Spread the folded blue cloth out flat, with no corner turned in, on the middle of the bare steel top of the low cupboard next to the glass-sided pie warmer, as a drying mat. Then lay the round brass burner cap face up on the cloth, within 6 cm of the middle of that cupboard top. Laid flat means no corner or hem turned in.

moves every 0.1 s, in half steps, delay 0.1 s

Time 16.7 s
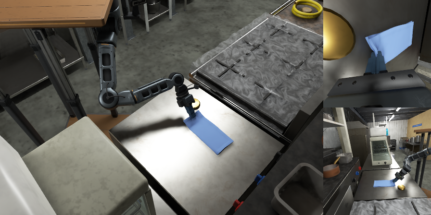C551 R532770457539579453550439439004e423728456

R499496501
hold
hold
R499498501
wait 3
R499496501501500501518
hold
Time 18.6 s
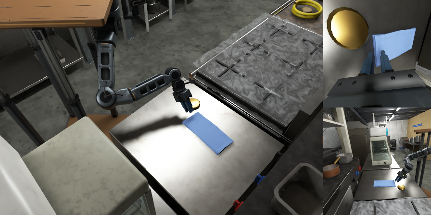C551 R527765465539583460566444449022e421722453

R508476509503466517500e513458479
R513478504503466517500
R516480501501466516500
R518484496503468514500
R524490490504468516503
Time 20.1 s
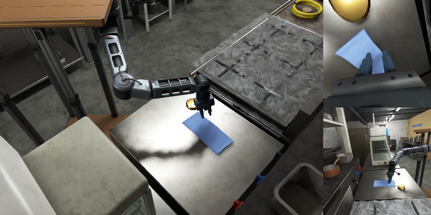C551 R550763452516599495593487533031e452694448

R534502475501468516500
R531502475500468514504
R530502476500468514500
R524502479500472511500
R517500486500480508500
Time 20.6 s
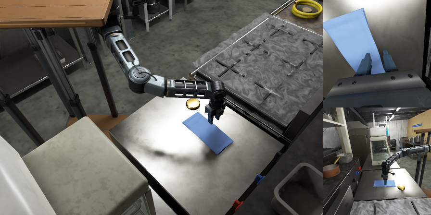C551 R559765444502600500579499561035e469691454

R509498492500490506500
R503496497499496501500
hold
R499496501
hold
R499502504501498499500
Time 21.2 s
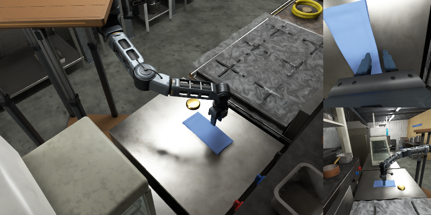C551 R560765443500600500577500563035e472691456

R497510508504496496500
R497518511504494493500
R497522508504494493500
R497524506
R499522501
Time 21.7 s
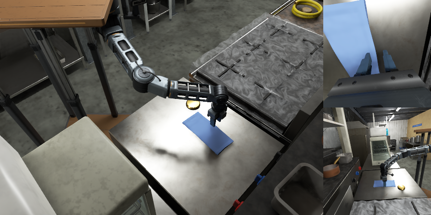C551 R560770445504600503575495566035e470695456

R499514501
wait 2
R499498501
hold
R499498501500500500495
R499500501
R499500501501500499471
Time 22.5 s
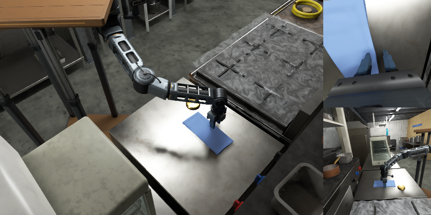C551 R560773445504600503575495566035e470696457

hold
hold
hold
hold
R497500503500500500497
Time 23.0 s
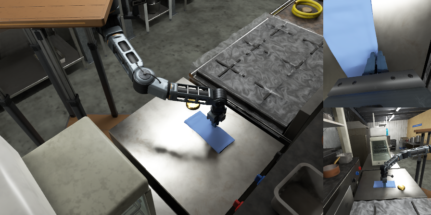C551 R560774445505600504575494566004e470696457

R497500503
hold
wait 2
R493498499506500494500
R487494493511500489500
R480490486516500482500
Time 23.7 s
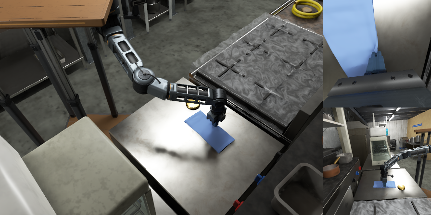C551 R559773445507600506574490566002e467698455

R477486483521500476500
R475484480523500475500
R475486480523500475500
R469484474518500476500
R462484467516500482500
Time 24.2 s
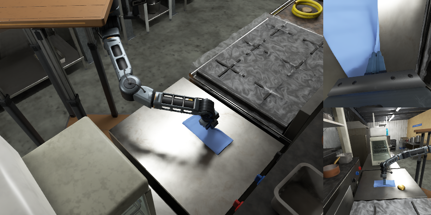C551 R553771439528593525569462562002e449705450

R458482466514500483500
R456480465513498484500
R452474460509500492500
R448468456503500497500
R445462453
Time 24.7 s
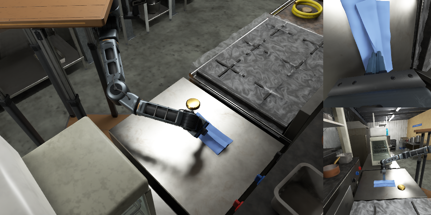C551 R541766428539585534564448557002e437706447

R441462452
R439464450497500503500
R439468450497500506500
R439480450496500507500
R442492450493500507500
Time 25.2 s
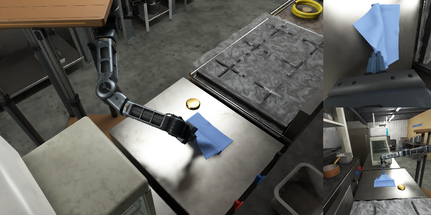C551 R525757414537587533565451558002e428700444

R449514457491500508500
R459534467491500508500
R468546476493500507500
R475548480493500507500
R479544484494500506500
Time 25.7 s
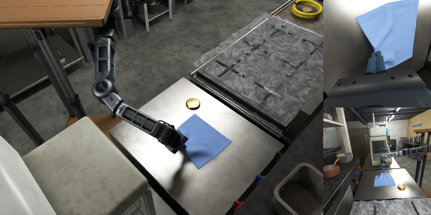C551 R514766404530591527568459561002e427702445

R483532489496500504500
R490516493497500503500
hold
hold
hold
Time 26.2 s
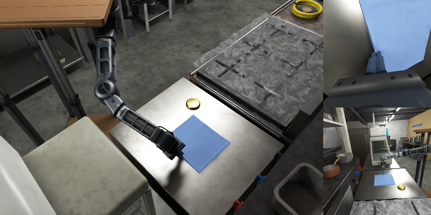C551 R511772401528593525569463562002e427703445

hold
R499494504500500500516
hold
R499496501
hold
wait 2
